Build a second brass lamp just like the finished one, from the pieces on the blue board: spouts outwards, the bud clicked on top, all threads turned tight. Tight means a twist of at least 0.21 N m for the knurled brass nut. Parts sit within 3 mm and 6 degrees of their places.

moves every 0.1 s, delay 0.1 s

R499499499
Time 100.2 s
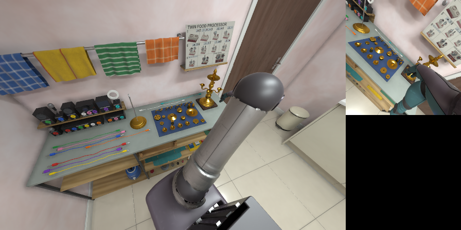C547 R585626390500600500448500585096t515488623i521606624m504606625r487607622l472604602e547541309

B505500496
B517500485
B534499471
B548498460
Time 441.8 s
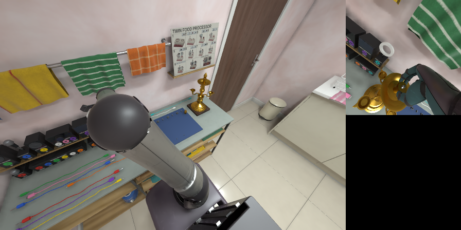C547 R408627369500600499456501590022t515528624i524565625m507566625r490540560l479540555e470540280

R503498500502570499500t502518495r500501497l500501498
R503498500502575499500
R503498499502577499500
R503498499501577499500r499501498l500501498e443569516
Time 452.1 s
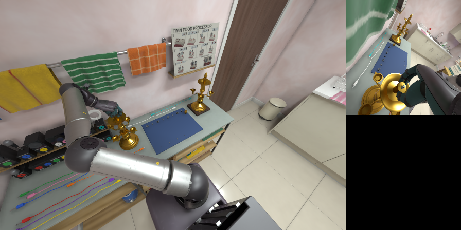C547 R409627368500600501596500529022t516527624i525564625m506564625r490543556l478541551e437578286

hold
hold
hold
R503499498499498500500t500509498i499496499m500496499
R503499498499493500500t500499500i500499500m500499500
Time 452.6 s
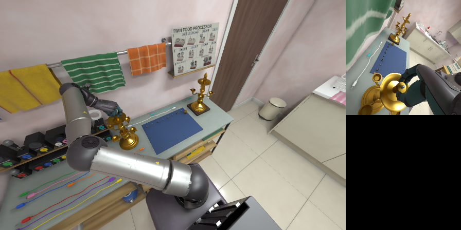C547 R409627368500600500596499528022t516527624i525564625m506564625r490543556l478542551e436579287

R502499499499475500500t500498500i500502500m500502500
R502499499500454501500t500496500i500504500m500504500e510474453
R501499499500437501500i500505500m500505500
R501499499500428500500i500503500
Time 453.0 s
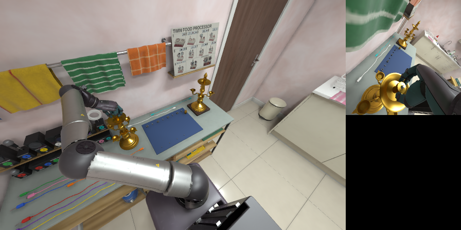C547 R409627368500600500585500552029t517523624i525567625m506567625r490543556l478542551e437575281

R502499500501425500500t499500500i500503500m500503500r500500503l500500502
R502500499501423500500i499502500r500497506l500499503
R502501499501423500500t499500500r500499504l501498506
R501501497501424500500t499500500m500501500r500498506l500499504
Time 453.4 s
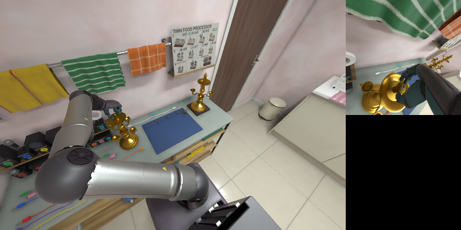C547 R408627369500600498515502599033t516522624i524571625m506571625r490541561l478540554e453554269

R500500497502429500500r500499505l500500503
R500499497502435501500r500498503l500500502
R500496497502445502500r500500502
R500494498503462502500
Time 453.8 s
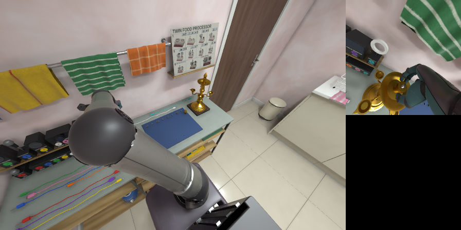C547 R408628369502600498454503589034t515522624i524571625m506571625r490540565l478540558e468541279

Rl501500501
R500496497502490501500
Rl500499501
R501499499l500499501
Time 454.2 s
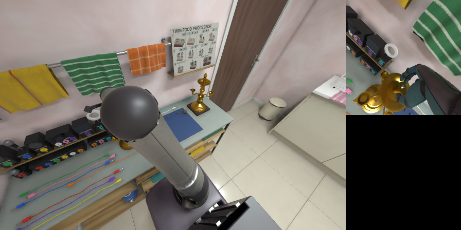C547 R408627368501600500433500575034t515522624i524571625m506571625r490540566l479540559e478536288

hold
hold
Rt500505500i500495500m500495500
hold
Ri500495500m500495500
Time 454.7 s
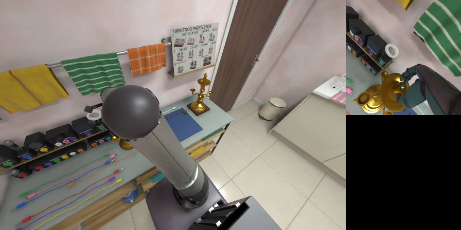C547 R408627368501600500433500574032t515523624i524570625m506571625r490540566l479539560e479536288

Rt500504500i500495500m500495500
Rt500501500i500499500m500499500
Rt501513496i499494498m500494497r500500499l500500499
Rt502524492i498489496m500489495r500500497l501500497
Rt503530488i498485495m499486493
R502499500500505501500m499486494r500500497l501501497
